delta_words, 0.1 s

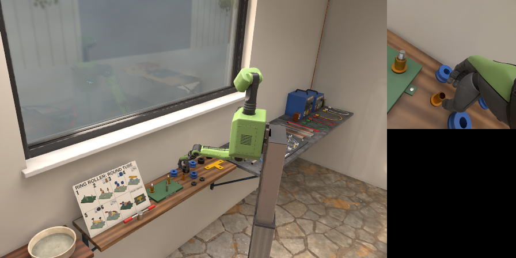R -17 1158 1927, -1 100 1, -71 -1 70, 36, tips 15 21 124, 24 72 125, 6 72 125, -10 40 66. Base. Camera 1243, 2 40 92, 100 -5 0

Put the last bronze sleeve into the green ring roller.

R down 19 ccw 1 close 1t500500500i500500500m500500500r500500500 B500500500
